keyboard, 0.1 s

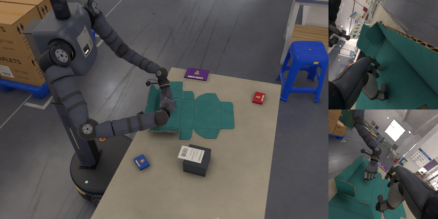R -61 1100 1077, 10 92 39, 16 -40 90, 34, tips 15 13 110, 15 80 110, 6 43 74, -10 40 66, -22 39 60. L -49 1262 1244, 37 91 -19, 19 13 97, 24, tips 11 -20 106, 17 -75 108, 6 -43 74, -10 -40 66, -22 -39 60. Base. Camera 1264, -5 71 70, 100 7 0

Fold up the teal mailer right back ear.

R> d18 f7 s8 k1 e3 l1 L> z8 thumb -4 -1 0
